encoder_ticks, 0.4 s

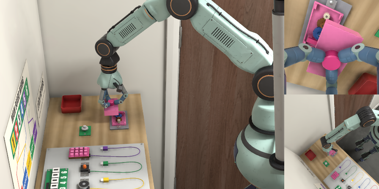R joints 3 39 84 0 48 -19, 553 -26 71, 0 0 -100, 96 28 0, 20, tips 0 -19 132, 16 9 132, -15 9 131. Torso joints 259. Base. Camera -68 1396 1050, 28 -81 -52, -95 -32 -1
2077,2494,3007,2052,2593,1830,20,0,-19,132,16,9,132,-15,9,131,259,0,0,2048

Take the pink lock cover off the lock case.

2072,2639,2763,2046,2696,1838,5,0,-2,120,-8,-5,111,8,-4,111,259,0,0,2048
